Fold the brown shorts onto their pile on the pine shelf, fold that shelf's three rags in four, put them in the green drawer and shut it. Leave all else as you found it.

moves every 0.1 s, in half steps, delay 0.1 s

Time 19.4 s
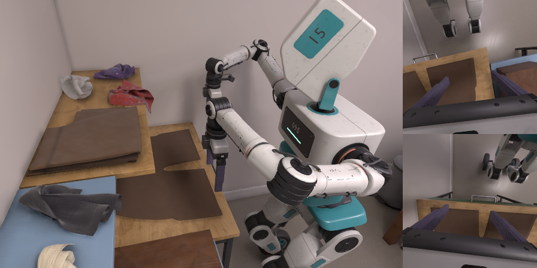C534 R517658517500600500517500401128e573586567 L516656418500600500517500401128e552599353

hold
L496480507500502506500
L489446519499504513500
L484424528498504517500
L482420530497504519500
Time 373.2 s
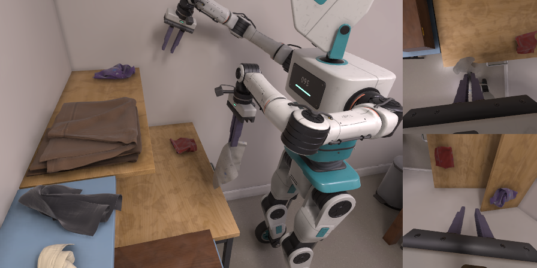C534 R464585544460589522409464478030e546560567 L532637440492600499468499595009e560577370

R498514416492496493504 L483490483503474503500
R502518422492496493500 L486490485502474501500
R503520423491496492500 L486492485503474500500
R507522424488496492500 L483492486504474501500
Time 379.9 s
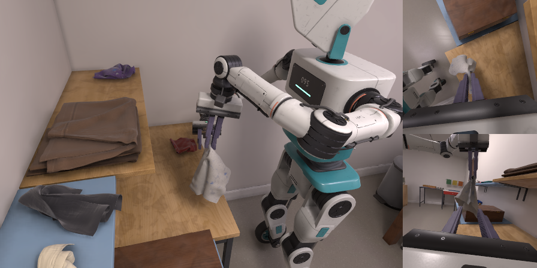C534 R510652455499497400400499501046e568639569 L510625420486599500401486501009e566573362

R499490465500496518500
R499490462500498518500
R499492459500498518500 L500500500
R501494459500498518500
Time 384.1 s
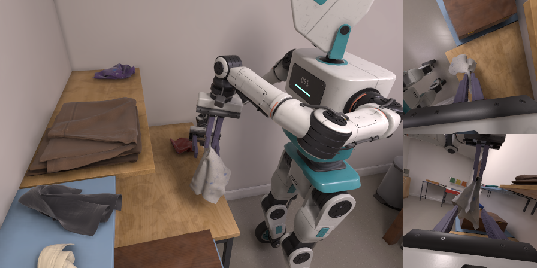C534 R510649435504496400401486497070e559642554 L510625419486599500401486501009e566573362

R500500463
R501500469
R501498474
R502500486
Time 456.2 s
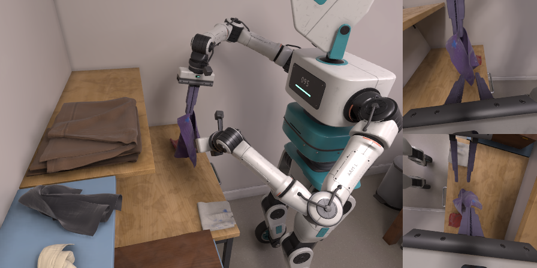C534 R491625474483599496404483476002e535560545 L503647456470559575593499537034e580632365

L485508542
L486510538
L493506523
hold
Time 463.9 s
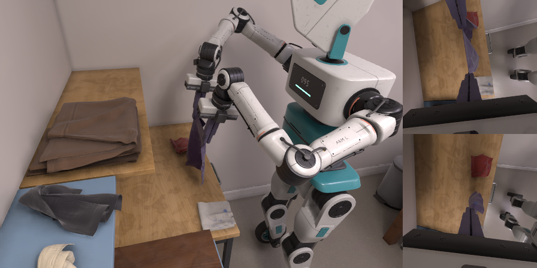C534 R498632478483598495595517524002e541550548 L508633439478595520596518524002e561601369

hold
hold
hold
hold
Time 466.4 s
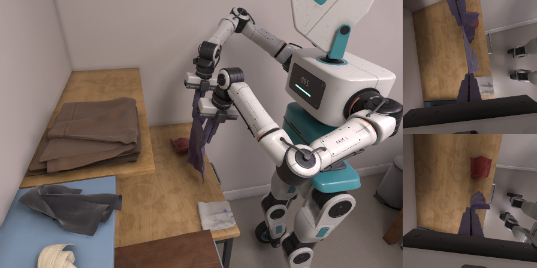C534 R498632480483599495596517523002e541550549 L508633439477595520596518524002e561601369

hold
hold
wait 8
R498502509
R497502513
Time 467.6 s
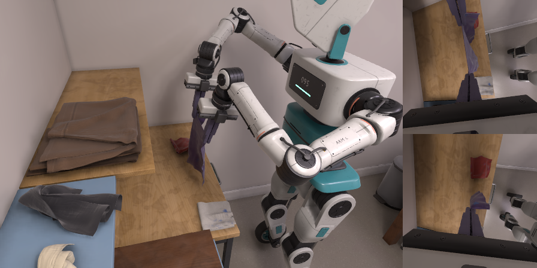C534 R498632480483599495596517523002e541550550 L508633439477595520596518524002e561601369

R495500515
R496500517
R496500517
R495502515
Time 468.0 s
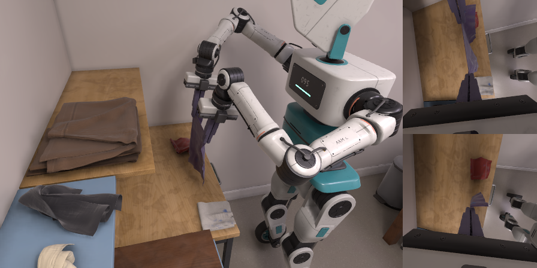C534 R497632483483599495596517524002e542551552 L508633439477595520596518524002e561601369

R495502515
R495500515
R497500516
R497500516
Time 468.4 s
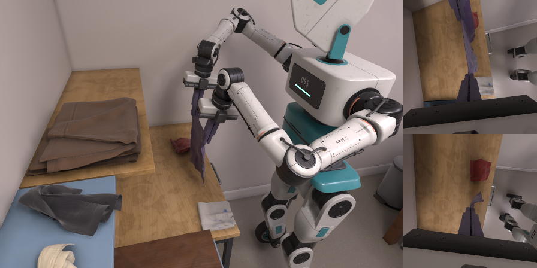C534 R497632485483599495596517523002e542551553 L508633439477595520596518524002e561601369

hold
hold
hold
hold
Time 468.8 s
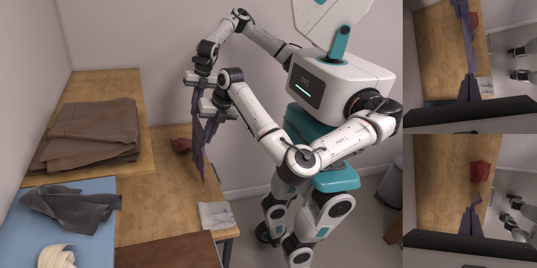C534 R496632486483599495596517524002e543551554 L508633439478595520596518524002e561601369

hold
hold
hold
hold
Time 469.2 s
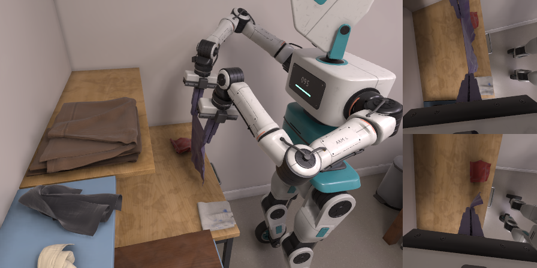C534 R496632486483599495596517524002e543551554 L508633439478595520596518524002e561601369

hold
hold
hold
R496500510
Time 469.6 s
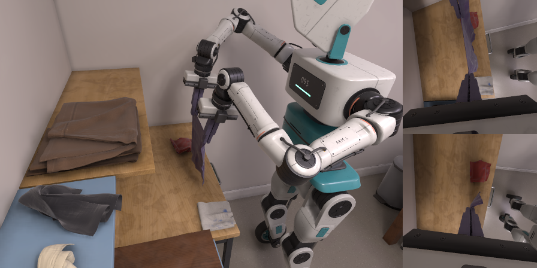C534 R496632486483599495596517524002e543551554 L508633439478595520596518524002e561601369

R495500515
R494502516
R494502516
R494500516
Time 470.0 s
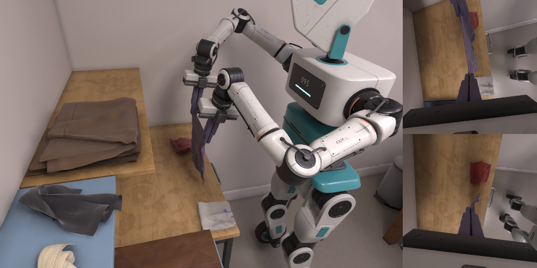C534 R496633488483599495596517524002e543552556 L508633439477595520596518524002e561601369

R496500517
R496500517
R497500516
R497500516
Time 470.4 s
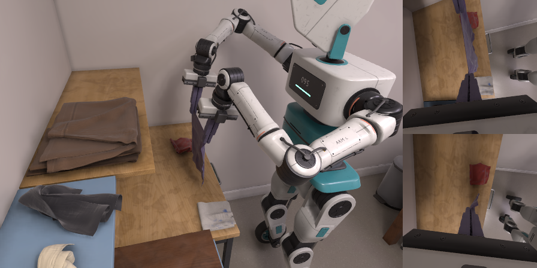C534 R495633491483599495596517524002e544553558 L508633439477595520596518524002e561601369

R494500516
R494500516
R497500516
R498500511
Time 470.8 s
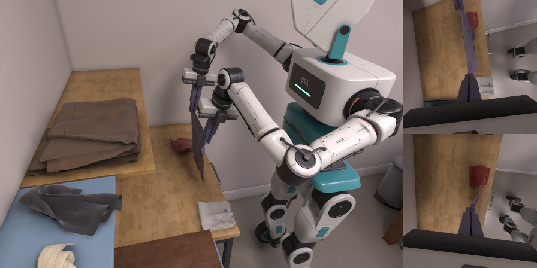C534 R494633493483599495596517524002e545553560 L508633439477595520596518524002e561601369

hold
hold
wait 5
R498500506502498501490
R496504507500498500500 L499504502507500501500
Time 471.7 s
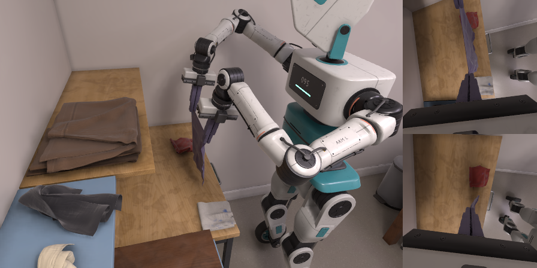C534 R494633494483599495596517524002e545553560 L508633439477595520596518524002e561601369

R498508509 L498508506516502503500
R498510509500500500500 L496512507520504504500e521540481
R496510507 L498512509522504506500e525538477
R498512506498498499500 L498510509522504506500e525532477
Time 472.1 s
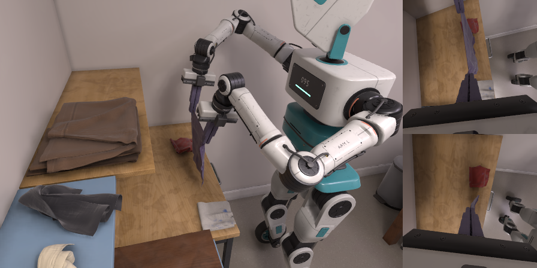C534 R494634495483598495596517524002e545554561 L508635440476592531596517524002e565607365

R498512506497498500500 L496508510522504506500
R499510507 L496510510522504506500
R499510507498500499500 L499508510519504506500
L500504506513502503500
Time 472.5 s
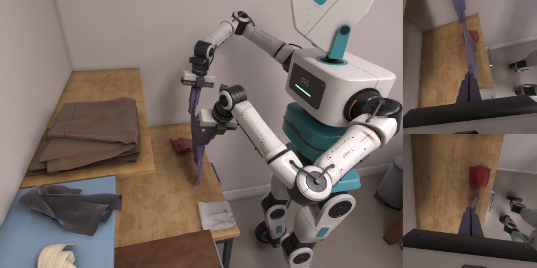C534 R494636496484598493595518524002e545556563 L507637443474585546596517524002e571614362

R499502502 L499502502
hold
hold
hold
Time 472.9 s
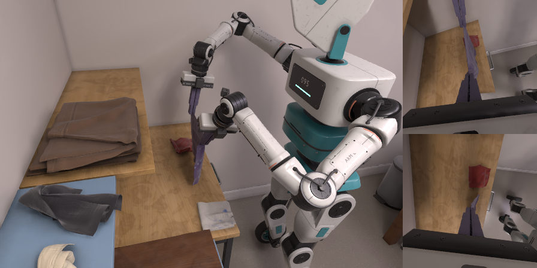C534 R494637496484598492596517524002e545556563 L507637443473583549596517524002e571615361

B495500500
B482500500
B467500500
B457500500
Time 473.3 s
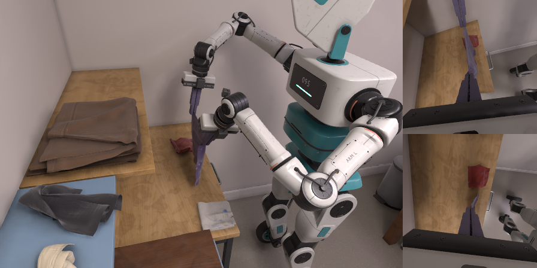C534 R498638497485599492596516524002e552556564 L511638444474583549596516524002e579615363

B457500500
B466500500
L496502499500500500500 B482500500
hold
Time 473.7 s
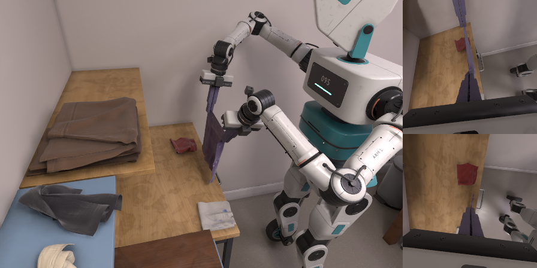C534 R515637501484598492596518524002e567556567 L529637448472583549595518524002e593615366

hold
L498502499
hold
hold
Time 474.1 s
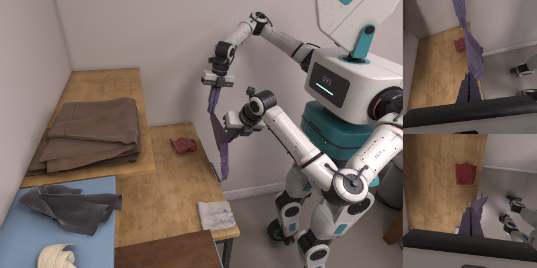C534 R515637500485599492596517524002e566556567 L528637447473583549596517524002e593615365

hold
hold
R500500500 L500500500
hold
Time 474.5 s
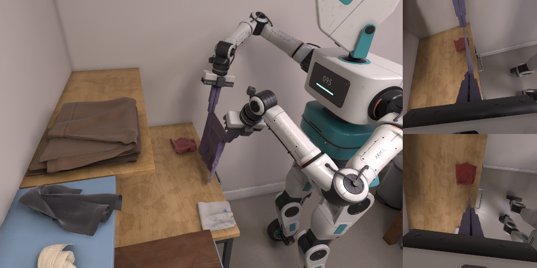C534 R515637500484598492596517524002e566556567 L528637447473583549596517524002e593615365

hold
hold
hold
hold
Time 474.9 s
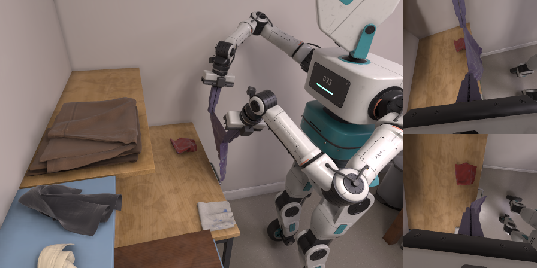C534 R515637500484598492596517524002e566556567 L528637448473583549596517524002e593615365

hold
hold
hold
hold
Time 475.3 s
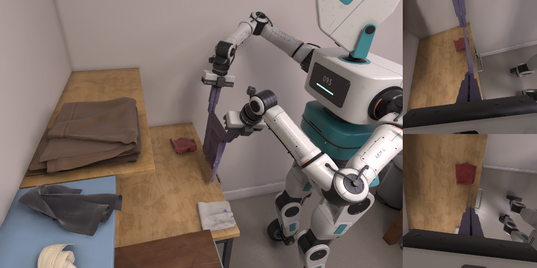C534 R515637500484598492596517524002e566556567 L528637448473583549596517524002e593615365

hold
hold
hold
hold
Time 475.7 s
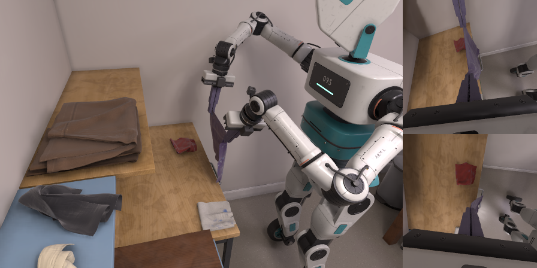C534 R515637500484598492596517524002e566556567 L528637448473583549596517524002e593615365

hold
hold
hold
hold
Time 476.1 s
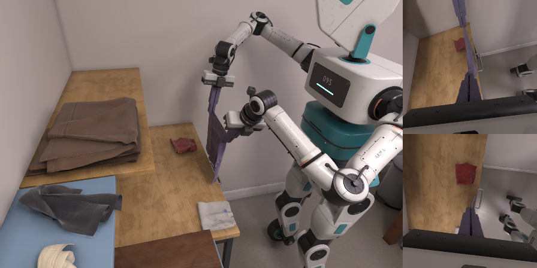C534 R515637500484598492596517524002e566556567 L528637448473583549596517524002e593615365

hold
hold
hold
hold
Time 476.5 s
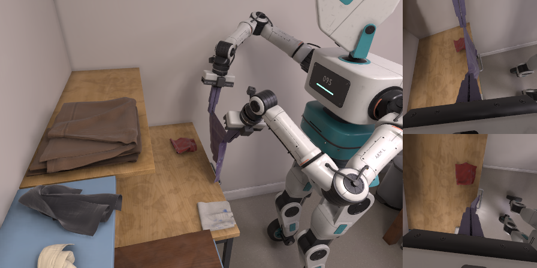C534 R515637500484598492596517524002e566556567 L528637448473583549596517524002e593615365

hold
hold
hold
hold
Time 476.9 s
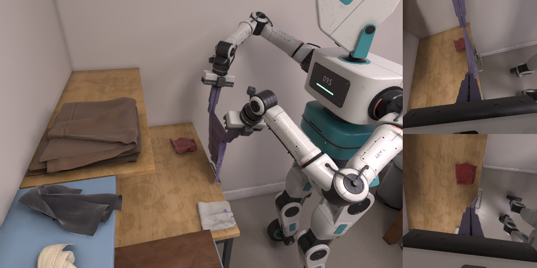C534 R515637500484598492596517524002e566556567 L528637448473583549596517524002e593615365

hold
hold
hold
hold
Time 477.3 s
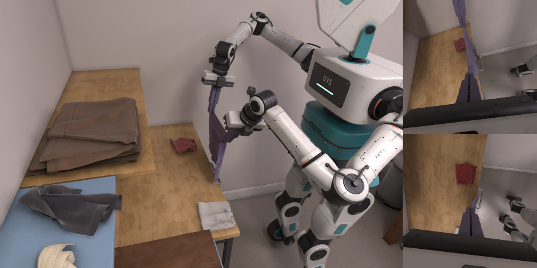C534 R515637500484598492596517524002e566556567 L528637448473583549596517524002e593615365

hold
hold
hold
hold
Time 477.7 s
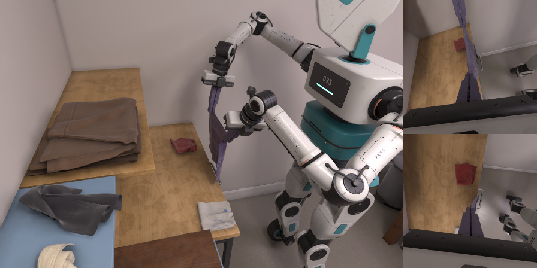C534 R515637500484598492596517524002e566556567 L528637448473583549596517524002e593615365

hold
hold
hold
hold
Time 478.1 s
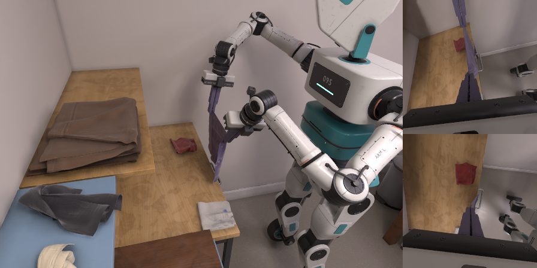C534 R515637500484598492596517524002e566556567 L528637448473583549596517524002e593615365

hold
hold
hold
hold
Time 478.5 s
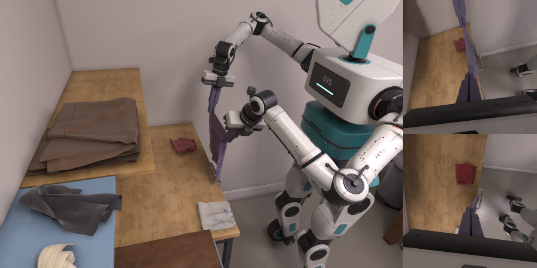C534 R515637500484598492596517524002e566556567 L528637448473583549596517524002e593615365

hold
hold
hold
hold
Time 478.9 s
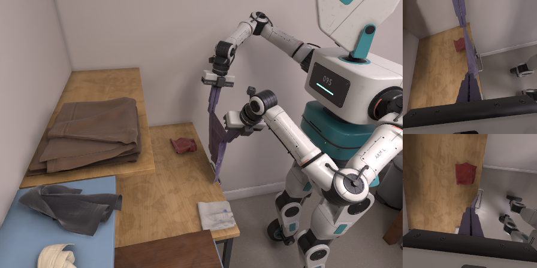C534 R515637500484598492596517524002e566556567 L528637448473583549596517524002e593615365

R519502506 L516502503496500499500
R536504510501500498500 L532504506490498496500
R539506513501500496500 L536504507488498495500
R533510510 L532506506490498494500
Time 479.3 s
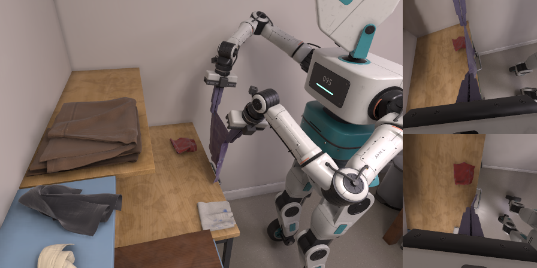C534 R520638502485599493596517524002e568556570 L532638448473585545596517524002e592614366

R527514508 L527510505490498494500
R522514508501500498500 L524510505490500494500
R516516506 L519510503491500495500
R510522504501500498500 L514514502490498496500
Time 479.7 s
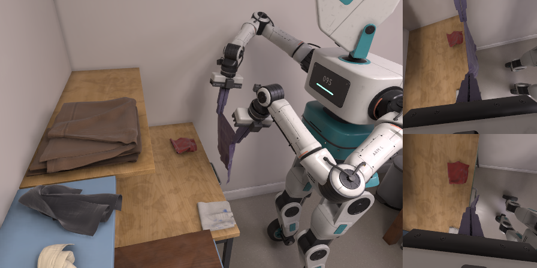C534 R526640503486599493596515524002e570558573 L538640450477590538596514524002e590613368

R507530504 L510520501
R506536502 L509528502498500499500
R506540502 L507538501
R503538503 L504540501
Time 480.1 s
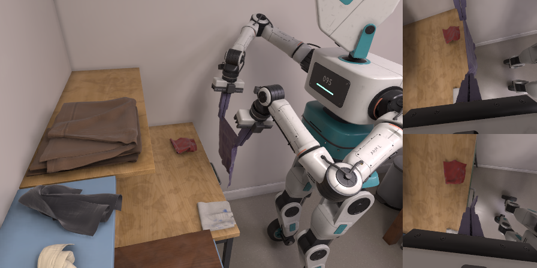C534 R527647504487599493596514524002e568560573 L540645450478591535596514524002e591615368

R500530503e493522505 L503538500
R499522502e493524505 L501532498
R489514498 L497522500
R478508494 L490514496499500502500
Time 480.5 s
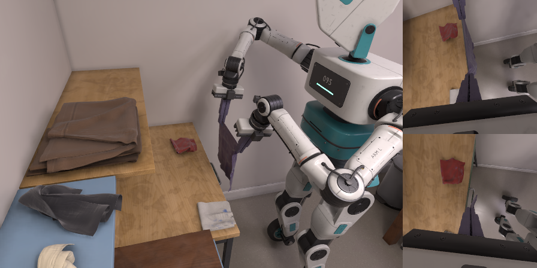C534 R527654504487599493596514524002e567564573 L541653450478591535596514524002e593618367

R468506494 L478510494
R463506491499500502500 L467506492
R461504493 L463504491500500503500
R464504493500500503500 L461504490
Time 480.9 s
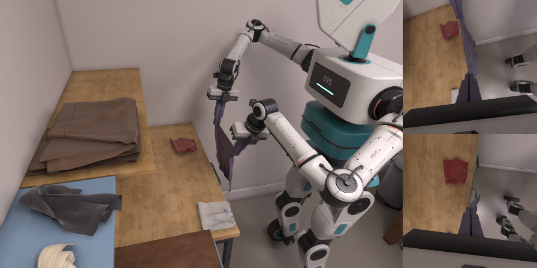C534 R520655502487599493596514524002e564566569 L535655449478591534596514524002e592618368

R464504493499500504500 L463504491
R466504494499500504500 L464502493499500504500
R468504494 L465502491
R468502491500500503500 L467504490
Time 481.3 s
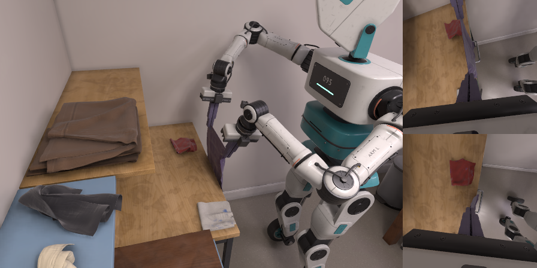C534 R512656501485599492596516524002e561567566 L527656448476591534596517524002e590617370

R467502492500500503500 L468504491500500503500
R468504494499500504500 L467502492499500504500
R468506494 L467504492
R468506494500500503500 L468506491499500504500
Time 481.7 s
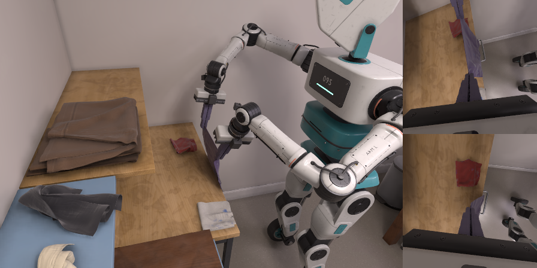C534 R505657499483598492595519524002e559569562 L520657446474590534595518524002e588616372

R468508494500500503500 L468508491
R470510492 L468510491
R470512492500500503500 L468510491499500502500
R468514494499500504500 L468512491499500504500
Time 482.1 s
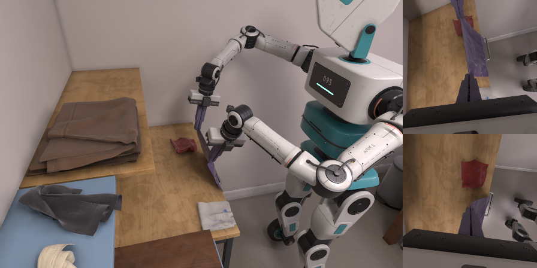C534 R499659497482598492595520524002e556571558 L513659444473590534595520524002e587615375

R470514492e493506483 L470514492
R471516494500500503500 L473516492
R473516495500500503500 L471516491497500503500
R474518493499500504500 L473516492499500504500
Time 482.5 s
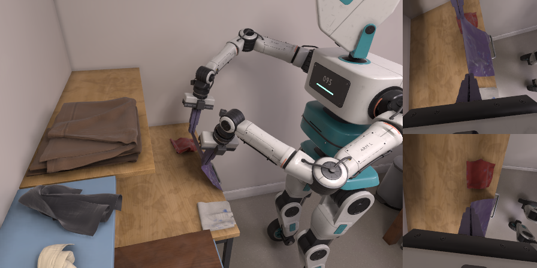C534 R493662496480598491595521524002e554572554 L507662442472590534595521524002e586615377

R473518495 L474518493
R476520495500500503500 L475522492500500503500
R476524495500500503500 L475524492497500503500
R476524495499500504500 L477524493497498503500
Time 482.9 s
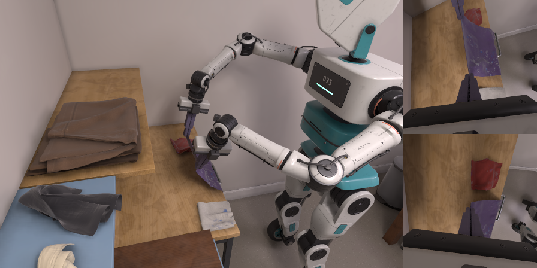C534 R487667494478597491594523524002e552577549 L500667441470589533594524523002e584616380

R480524496 L478524494499498504500
R481524497500500503500 L480526493
R483526496499500504500 L481528494500500503500
R484528497 L483528496499500504500
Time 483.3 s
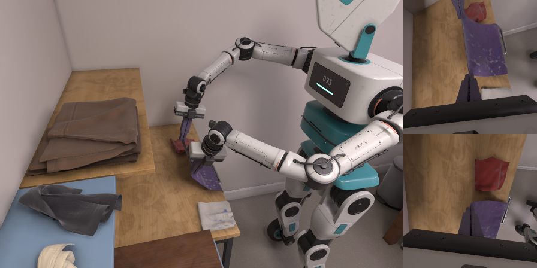C534 R482672493476597490594525524002e551582546 L495672439468589532594526524002e584617383

R486530498500502503500 L485528495
R487530497499502504500 L487530497499500504500
R487530497499500504500 L487532497
R490528499500500503500 L490528496499500504500
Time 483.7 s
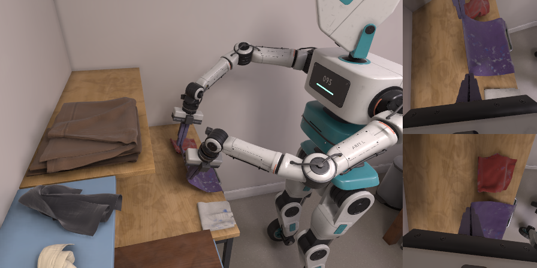C534 R479679492474596490593528523002e550586544 L492679439465588532593528523002e584619386

R493518499500500503500 L494518498
hold
hold
hold
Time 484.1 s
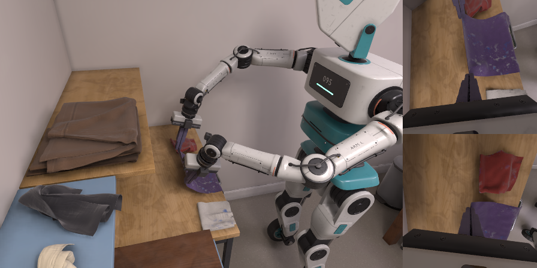C534 R478682492473596490593529523002e550588543 L491682438464588531593530523002e584620386

hold
hold
R493500499 L494500498
R486500498 L487500497
R486500498 L484500497
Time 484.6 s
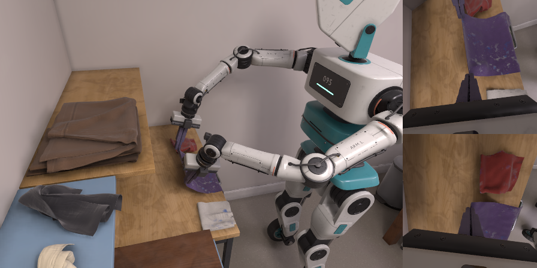C534 R476682492473596490593529523002e550589541 L490682438464588531593529523002e583620387

R486500498500500503500 L485500495499500502500
R485500495 L485500495
R485502495 L485500495
R484502497499500502500 L484500494
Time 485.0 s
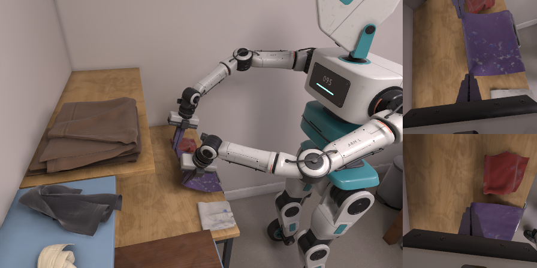C534 R473682491472595490593530523002e549590539 L487682437464588531593530523002e581618390

R484500497 L485500495500500503500
hold
R497500500 L498500499
hold
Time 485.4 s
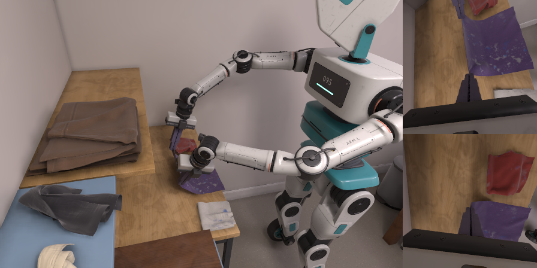C534 R471682491471595489592530523002e549591537 L485682437463587531592531523002e581618392

hold
hold
R502500501 L503500500
R513498506500500503500 L513498503499500502500
R526496510 L527496508
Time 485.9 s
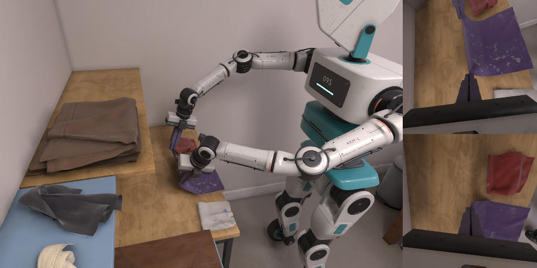C534 R472682491471595489592531523002e549590539 L486682437462587531592532523002e582618390

R533494510500500503500 L533496510499500502500
R533496510500500503500 L533496510500500503500e522522472
R533498510499500502500 L533498510500500503500
R533498510499500502500 L533498510499500504500
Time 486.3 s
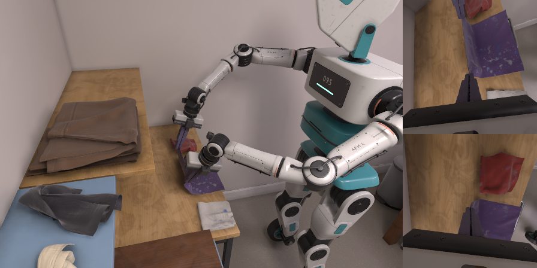C534 R480681493468594489591533523002e551585547 L493681440460587531591534523002e586622383

R532498512499500504500 L533500510
R532500512 L533500510499500502500
R532502509499500502500e512498535 L532502509499500504500
R531504511499500504500e512502535 L532502509
